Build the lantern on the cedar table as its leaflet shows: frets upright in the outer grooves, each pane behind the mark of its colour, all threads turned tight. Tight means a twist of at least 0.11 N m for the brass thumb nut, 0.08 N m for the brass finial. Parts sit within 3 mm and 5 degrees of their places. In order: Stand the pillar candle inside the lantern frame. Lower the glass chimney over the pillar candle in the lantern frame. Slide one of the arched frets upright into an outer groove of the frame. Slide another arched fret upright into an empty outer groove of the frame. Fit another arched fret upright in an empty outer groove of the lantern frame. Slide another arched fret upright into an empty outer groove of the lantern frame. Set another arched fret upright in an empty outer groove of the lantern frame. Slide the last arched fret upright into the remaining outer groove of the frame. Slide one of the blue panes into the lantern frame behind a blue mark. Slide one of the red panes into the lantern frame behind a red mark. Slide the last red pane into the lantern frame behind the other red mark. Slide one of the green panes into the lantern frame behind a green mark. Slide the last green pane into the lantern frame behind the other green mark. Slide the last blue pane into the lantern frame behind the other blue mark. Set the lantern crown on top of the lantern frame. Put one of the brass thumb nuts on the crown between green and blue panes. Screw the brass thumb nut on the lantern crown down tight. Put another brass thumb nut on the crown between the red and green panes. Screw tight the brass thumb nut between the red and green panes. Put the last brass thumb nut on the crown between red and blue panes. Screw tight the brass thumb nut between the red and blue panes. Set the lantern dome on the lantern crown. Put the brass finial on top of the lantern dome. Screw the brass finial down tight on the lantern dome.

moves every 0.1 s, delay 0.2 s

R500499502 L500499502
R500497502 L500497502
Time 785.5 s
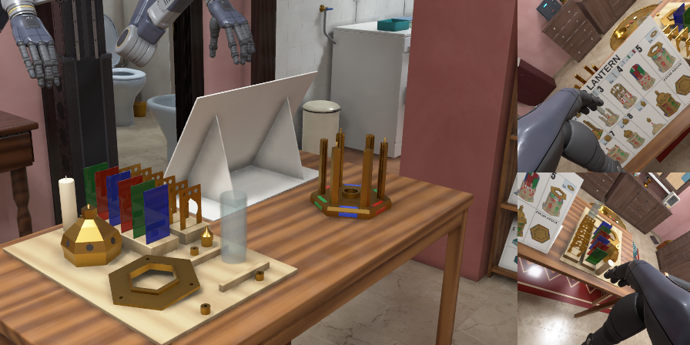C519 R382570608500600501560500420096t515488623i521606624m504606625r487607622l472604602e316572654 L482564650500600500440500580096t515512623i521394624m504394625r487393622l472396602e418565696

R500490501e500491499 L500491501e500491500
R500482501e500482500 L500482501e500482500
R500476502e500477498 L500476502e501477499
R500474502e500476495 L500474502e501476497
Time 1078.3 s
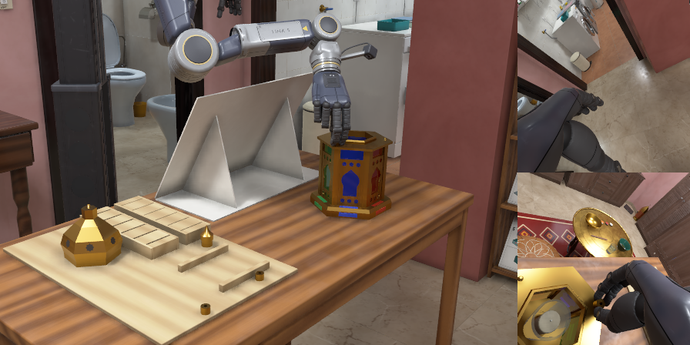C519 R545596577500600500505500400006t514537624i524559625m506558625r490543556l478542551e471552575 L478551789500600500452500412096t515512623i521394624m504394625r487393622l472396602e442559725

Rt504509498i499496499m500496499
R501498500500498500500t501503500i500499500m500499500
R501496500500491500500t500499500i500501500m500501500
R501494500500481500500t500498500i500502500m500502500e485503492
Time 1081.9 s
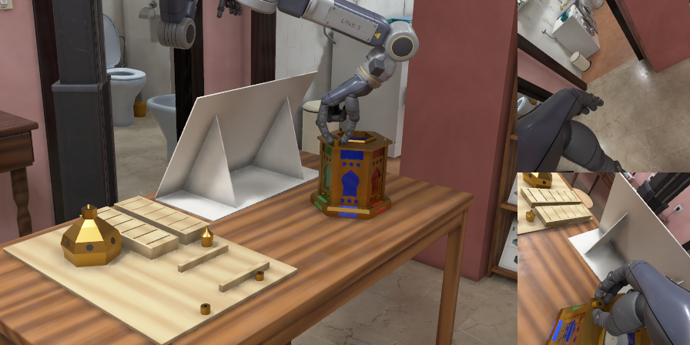C519 R545596577500600500406500533011t515534624i524560625m506559625r490540566l478539559e503516565 L478551789500600500452500412096t515512623i521394624m504394625r487393622l472396602e442559725

Rt501503499i499499500m500500499
Rt501510497i499496498m500498498r500501498l501500499
Rt502514496i499493498m500496498r500500497l501500497
R498499500500508500500t501510497i499495499m500496499
R498499500500523500500t502511497i499494499r500500497
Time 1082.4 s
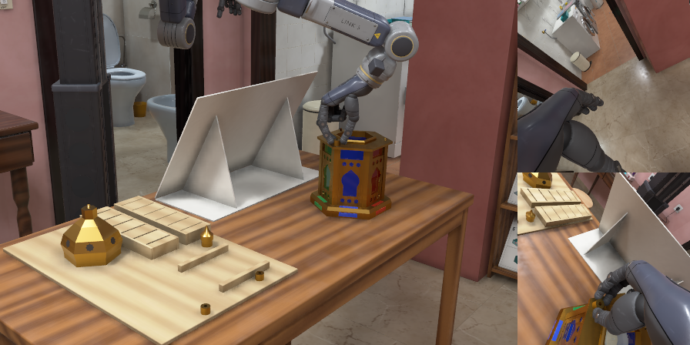C519 R545596577500600500406500533008t515535624i524559625m506558624r490540564l479540558e503516565 L478551789500600500452500412096t515512623i521394624m504394625r487393622l472396602e442559725

R497500499500538499500t502512496i499494498m500496498r500500497l500500498
R497500499500549499500t502513496i499493498m500496498l500500498e469511467
R497500500501554499500t503515494i499493497m500495497r500500497l500501498
R497500500501556500500t504516494l500501498e450519467
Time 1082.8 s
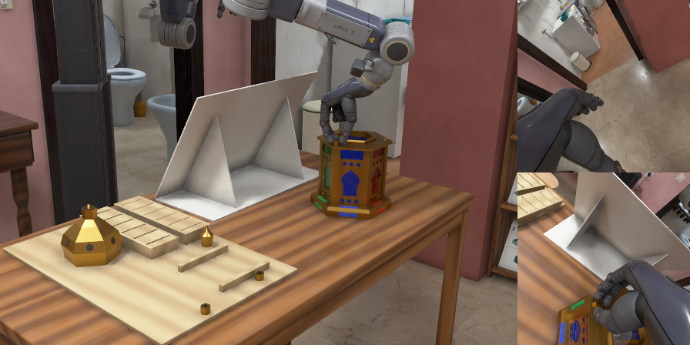C519 R545596576500600499434501575007t513536624i524558625m506557624r490540561l479540555e495520556 L478551789500600500452500412096t515512623i521394624m504394625r487393622l472396602e442559725

R497500501500556500500r500501497l500501498
R497500502500556499500t505516495l500501498e442522479
R497500502500555499500
R497500502500554499500t506515495m499493497r500501498l500501498
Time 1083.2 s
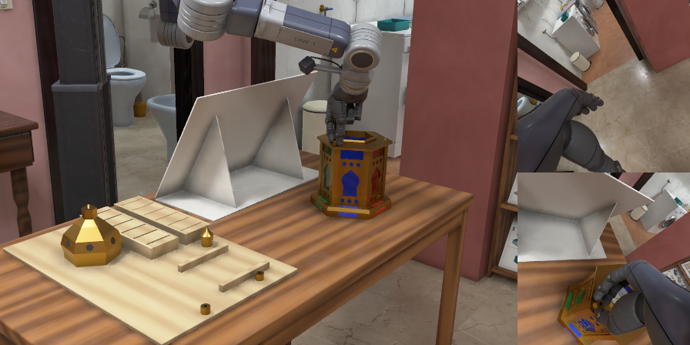C519 R545596576500600499512501599006t513536623i524557624m506558624r490541558l478541553e471528543 L478551789500600500452500412096t515512623i521394624m504394625r487393622l472396602e442559724

R498500502500551499500e454516499
R498500503500547499500
R498500503500544499500i498494498r499502499
R499500504501543499500
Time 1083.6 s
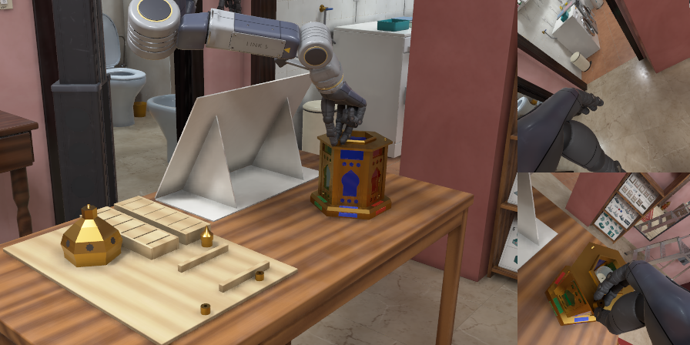C519 R545596576499600499577501563006t513536624i524558625m506557624r490541556l478542551e451536542 L478551789500600500452500412096t515512623i521394624m504394625r487393622l472396602e442559724

R499500504500544499500
R500500504500545500500
R501499503500548500500
R501499503499550499500
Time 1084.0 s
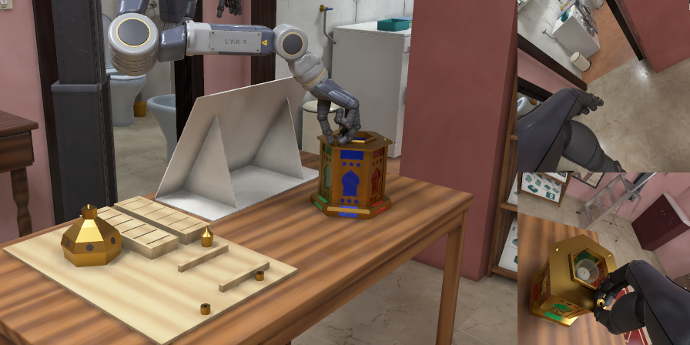C519 R545596576499600500600501502006t513536624i524558625m506557624r490543556l478542551e443548555 L478551789500600500452500412096t515512623i521394624m504394625r487393622l472396602e442559724

R501499502499552499500e519519540
R501499502499553500500
R501499501499554500500e545497508
R501499501499554499500t507516494
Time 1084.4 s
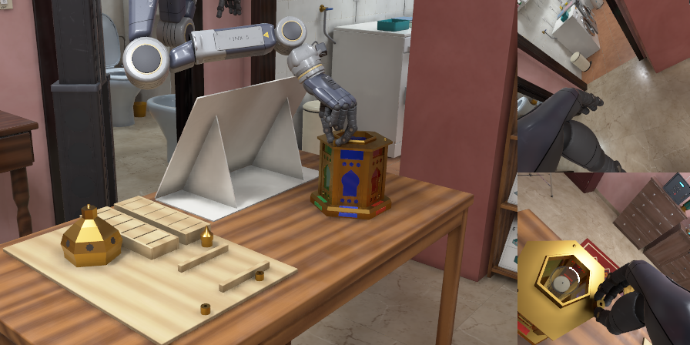C519 R545596577499600501573501432006t513536624i523557625m506557624r490543556l478542551e450557572 L478551789500600500452500412096t515512623i521394624m504394625r487393622l472396602e442559725

R501499501499548499500
R500498501499539500500e541488507
R500498500499523500500
Rt509514495m500491496
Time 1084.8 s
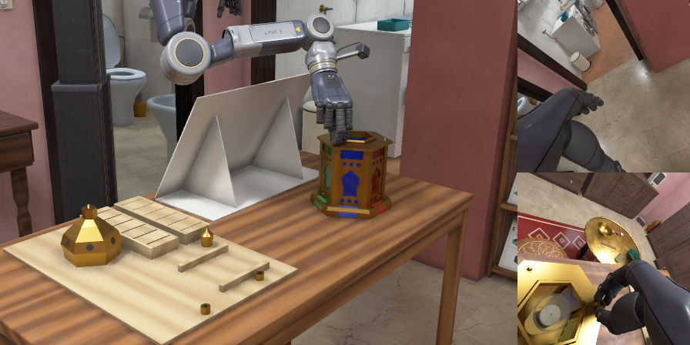C519 R545596577500600500512500401006t512537623i524557624m506559625r490543556l478542551e469553575 L478551789500600500452500412096t515512623i521394624m504394625r487393622l472396602e442559725

R499498500500502500500
hold
Rt510514495m499490496
Rt508511497i499496499m499492497
